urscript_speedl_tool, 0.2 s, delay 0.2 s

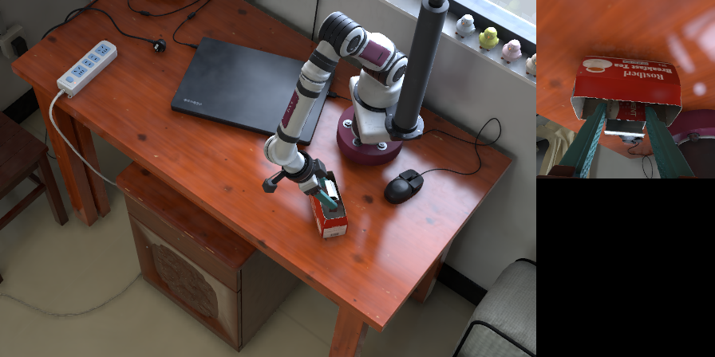R 176 1660 1051, 49 86 11, -21 0 98, 49. Camera 1744, 2 84 55, 100 -2 0

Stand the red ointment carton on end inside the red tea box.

speedl(in_tool([0.015, 0.000, 0.037, 0.00, 0.00, 0.00]), a=5)
rq_move(110)
